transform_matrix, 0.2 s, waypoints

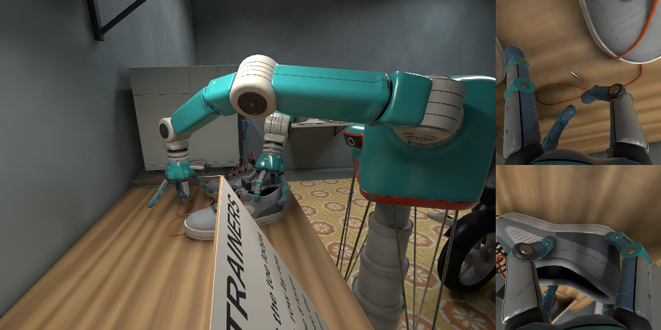R 372 196 62, 8 41 -91, -99 13 -3, 84, tips 0 -50 123, 56 0 123, 0 47 123, -56 0 124. L 612 246 48, 0 1 -100, -77 64 0, 15, tips 0 14 111, 91 0 113, 0 -14 111, -93 0 111. Base. Camera 207 803 364, 31 -90 -30, -95 -32 -3
right matrix: -0.105 -0.991 0.079 0.372 -0.901 0.128 0.413 0.196 -0.420 -0.027 -0.907 0.062; gripper: 0.084; thumb: 0.000 -0.050 0.123; index: 0.056 0.000 0.123; middle: 0.000 0.047 0.123; ring: -0.056 0.000 0.124
left matrix: -0.643 -0.766 0.005 0.612 -0.766 0.643 0.013 0.246 -0.013 0.005 -1.000 0.048; gripper: 0.015; thumb: 0.000 0.014 0.111; index: 0.091 0.000 0.113; middle: 0.000 -0.014 0.111; ring: -0.093 0.000 0.111
base: 0.000 0.000 0.000

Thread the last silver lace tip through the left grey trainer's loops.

right matrix: -0.106 -0.992 0.075 0.373 -0.901 0.128 0.415 0.196 -0.421 -0.023 -0.907 0.061; gripper: 0.069; thumb: 0.000 -0.019 0.116; index: 0.007 0.000 0.111; middle: 0.002 0.002 0.107; ring: -0.008 0.000 0.112
left matrix: -0.654 -0.757 0.006 0.597 -0.757 0.654 0.012 0.247 -0.013 0.004 -1.000 0.004; gripper: 0.016; thumb: 0.000 0.015 0.111; index: 0.094 0.000 0.110; middle: 0.000 -0.015 0.111; ring: -0.094 0.000 0.110
base: 0.001 0.000 0.000
